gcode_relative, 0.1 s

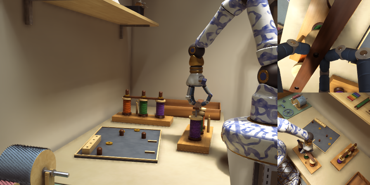R 348 -185 949, -4 5 -100, 100 -6 -4, 17, tips 0 -33 134, 9 5 130, -5 4 131. Base. Camera 258 1121 1189, 27 -95 -14, -96 -27 2

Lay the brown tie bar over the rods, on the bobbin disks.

G91 G1 X0.2 Y0.0 Z-8.7 A0.0 B0.0 C0.0 S2.8
M100 (thumb) 0.0 1.4 -0.8
M100 (index) 1.1 -0.4 0.1
M100 (middle) -1.0 0.6 0.2
